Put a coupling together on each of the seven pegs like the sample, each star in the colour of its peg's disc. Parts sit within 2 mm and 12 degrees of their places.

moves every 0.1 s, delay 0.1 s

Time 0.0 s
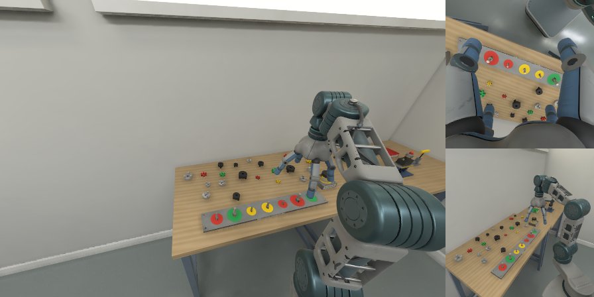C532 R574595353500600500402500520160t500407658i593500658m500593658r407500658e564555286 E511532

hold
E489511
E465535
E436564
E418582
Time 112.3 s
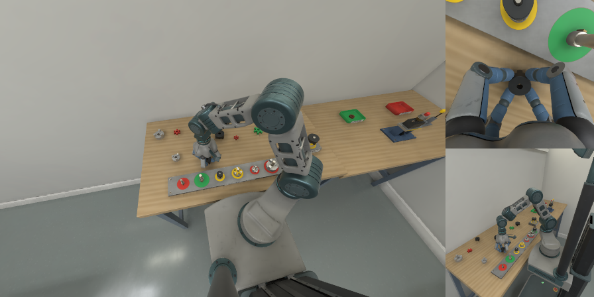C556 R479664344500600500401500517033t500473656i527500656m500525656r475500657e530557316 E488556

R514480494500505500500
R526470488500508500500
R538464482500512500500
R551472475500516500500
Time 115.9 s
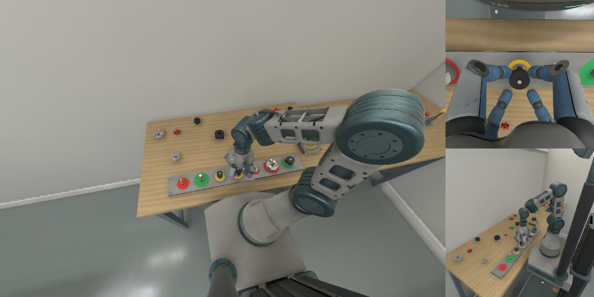C556 R517654327500600500416500554050t500465657i535500657m500534657r465500657e563547291 E488556

R476489513500489500500r494500500
R465496520500483500500i503500500m500503500
R453500527500477500500
R446501530500473500500
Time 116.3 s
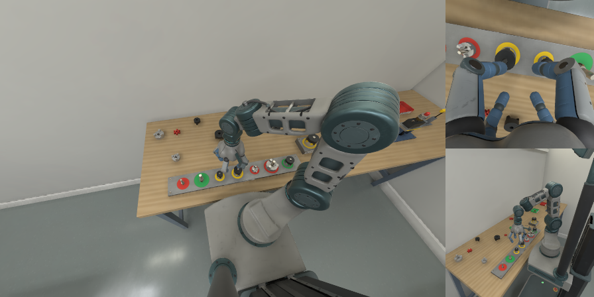C556 R505649333500600500407500536066t500457657i542500658m500542657r457500658e559547297 E488556

R442501532500471500500
R441500533501471500500
R440500533501471501500
R441500532501471501500e451520530
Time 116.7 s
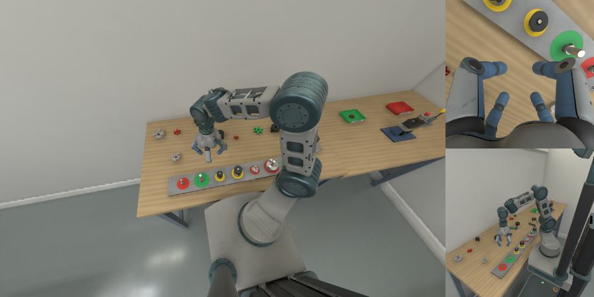C556 R480650347501600499400501494067t500457657i543500657m500543657r457500658e539552313 E488556

R441500533501471501500e451522529
R441500533501471501500e451523528
R441501533501471501500
R441501533501471501500
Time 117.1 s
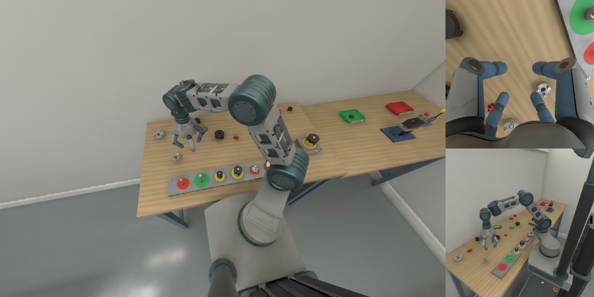C556 R455650361500600499412500453067t500457657i543500657m500543657r457500658e517561326 E488556

R441500533501471501500
R440500533501471501500
R441501533501471501500
R442501532501472501500
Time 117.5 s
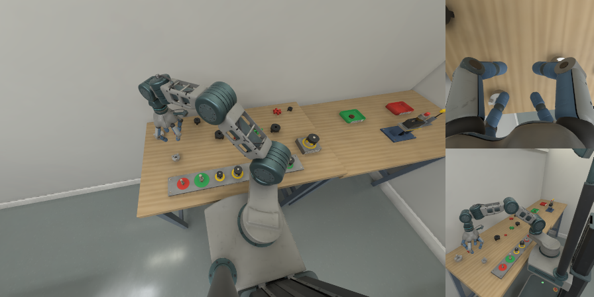C556 R430650375500600499439499420067t500457657i543500657m500543657r457500658e494572337 E488556

R449503528501475500500
R458505523501480500500
R471508516501486501500
R483510510501491501500
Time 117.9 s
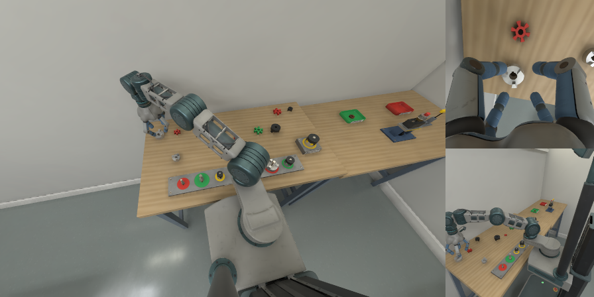C556 R412651385501600499467499406067t500457657i543500657m500543657r457500658e471587344 E488556

R492507506
hold
hold
hold
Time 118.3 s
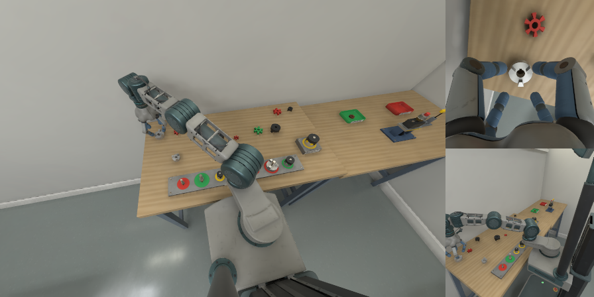C556 R407654387500600500475500403067t500457657i543500657m500543657r457500658e465592345 E488556

hold
hold
R500507499
R499515498
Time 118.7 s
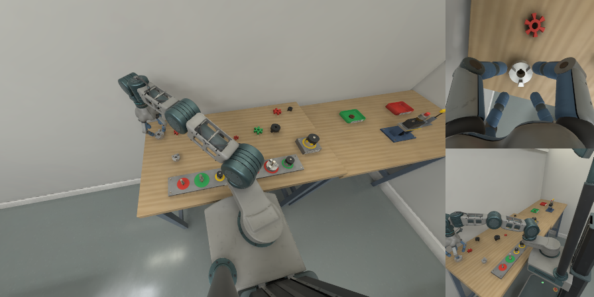C556 R407654387500600500474500403067t500457657i543500657m500543657r457500658e465592345 E488556

R499521498500499500500
R499521498
R500518499
R500515500t500504500i495500500m500495500r505500500
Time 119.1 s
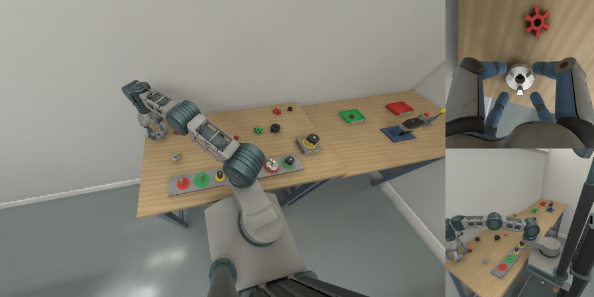C556 R406663387500600500475500403067t500457657i543500657m500543657r457500658e465594345 E488556

R500511500
R500507500t500504500i495500500m500495500r505500500
Rt500504500i496500500m500496500r505500500
Rt500502500i496500499m500496499r504500499
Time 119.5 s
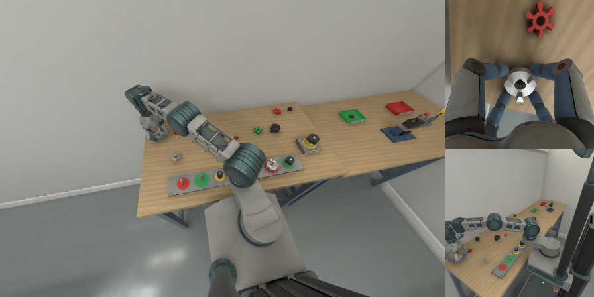C556 R407667387500600500475500403058t500461657i538500657m500538657r462500658e465596345 E488556

R500500500t500506498i490500497m500490497r511500497
Rt500502499i497500499m500497499r503500499
Rt500507498i489500497m500489497r511500497
Rt500512496i480500492m500481493r520500492
Rt500515495i476500490m500477491r524500490
Rt500514495
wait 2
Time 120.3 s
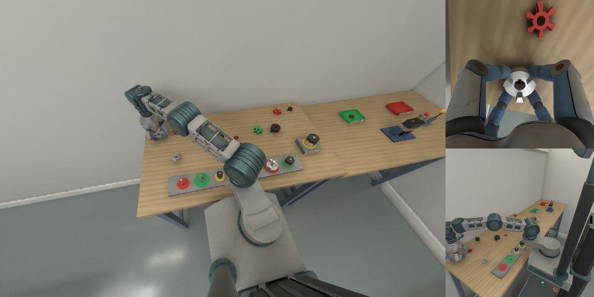C556 R407667387500600500475500403048t500466656i534500657m500533656r467500657e465596345 E488556

R500495500
R501491499500501500500
R504485495500504500500
R510479490500508500500
R520468481500515500500
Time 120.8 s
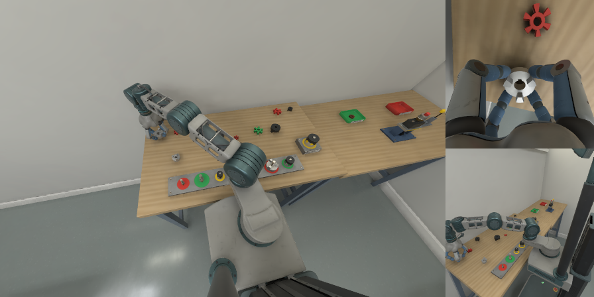C556 R407664386500600500473500404048t500466656i534500657m500533656r467500657e466593345 E488556

R529460472500522500500
R537466462500529500500
R543479455499535500500
R547491452499538500500
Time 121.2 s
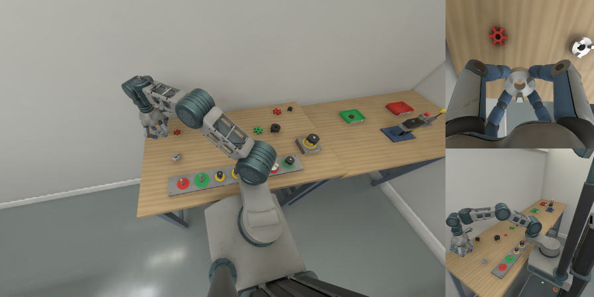C556 R418650375500600501445501416048t500466656i534500657m500533656r467500657e481577338 E488556

R548497452499538500500e550471474
R548499451499538500500e549475473
R547500452499539499500
R547500452498539499500
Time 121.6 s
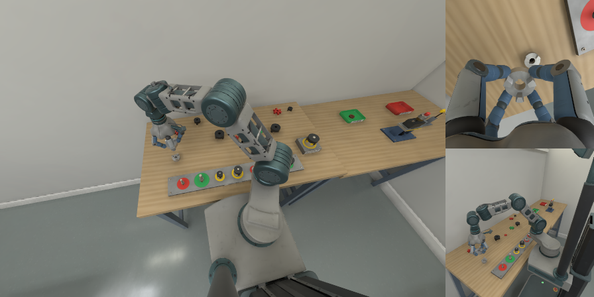C556 R438647354499600501409500458048t500466656i534500657m500533656r467500657e503563326 E488556

R547500452498538500500
R547499452499538500500
R546499453499537499500
R540500458499532499500
